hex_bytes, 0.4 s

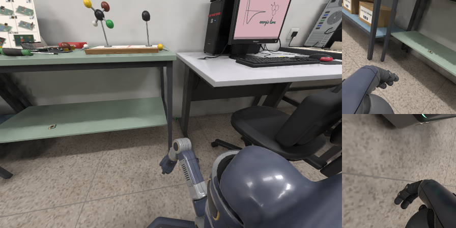R -12 649 391, -11 76 64, -47 52 -71, 53, tips 15 13 124, 24 81 125, 6 81 126, -10 40 66, -22 39 59. L -542 374 -21, 26 61 75, 94 1 -33, 96, tips 15 12 123, 21 -106 124, 4 -106 125, -13 -107 122, -28 -104 102. Base. Head -39 35. Camera 885, 0 58 81, 100 0 0

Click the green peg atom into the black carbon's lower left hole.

73374C8DC8CEA20C24738800800800800800800800800800800800800800800800800800800800800800000800800800800800800800800800800800800800800800800800800800800
